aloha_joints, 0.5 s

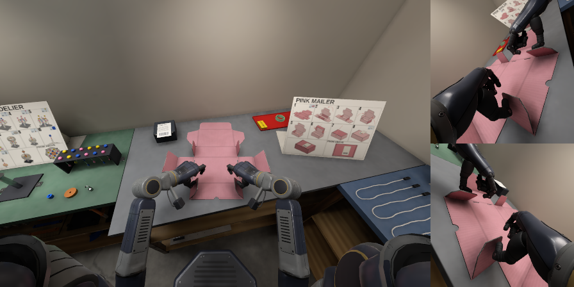R joints 35 -6 -32 115 38 -70 -47, 432 -85 855, 25 24 -94, 70 63 35, 19, tips 19 24 106, 17 73 108, 6 44 74, -10 40 66, -21 39 60. L joints -22 -4 21 115 39 -67 -42, 432 76 855, 25 -24 -94, -69 64 -34, 19, tips 19 -24 106, 17 -73 108, 6 -44 74, -10 -40 66, -21 -39 59. Torso joints 563. Base. Head 0 47. Camera 112 0 1424, 68 0 -73, 0 -100 0
[-0.385, -0.076, 0.360, 2.005, 0.676, -1.162, -0.730, 0.20, 0.019, -0.024, 0.106, 0.017, -0.073, 0.108, 0.006, -0.044, 0.074, -0.010, -0.040, 0.066, -0.021, -0.039, 0.059, 0.620, -0.099, -0.555, 2.014, 0.664, -1.217, -0.816, 0.20, 0.019, 0.024, 0.106, 0.017, 0.073, 0.108, 0.006, 0.044, 0.074, -0.010, 0.040, 0.066, -0.021, 0.039, 0.060, 0.563, 0.000, 0.000, 0.000, 0.000, 0.820]

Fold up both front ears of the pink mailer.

[-0.475, 0.009, 0.241, 1.888, 0.353, -1.197, -0.481, 0.23, 0.017, -0.022, 0.107, 0.016, -0.073, 0.108, 0.006, -0.044, 0.075, -0.010, -0.040, 0.066, -0.021, -0.039, 0.060, 0.495, -0.007, -0.703, 1.902, 0.351, -1.199, -0.496, 0.23, 0.016, 0.022, 0.107, 0.017, 0.073, 0.108, 0.006, 0.044, 0.074, -0.010, 0.040, 0.066, -0.021, 0.039, 0.059, 0.563, 0.000, 0.000, 0.000, -0.002, 0.820]
